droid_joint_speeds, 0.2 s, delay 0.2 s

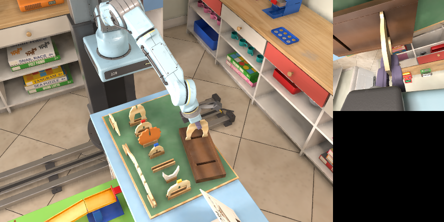R joints 7 53 20 80 -8 50 91, 682 116 111, 8 33 -94, -98 21 0, 5. Torso joints 519. Camera 1331 -326 1021, -61 29 -73, 43 90 0

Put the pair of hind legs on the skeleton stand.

[0.03, -0.10, 0.02, 0.22, 0.06, -0.14, 0.03, 1.00, 0.000]
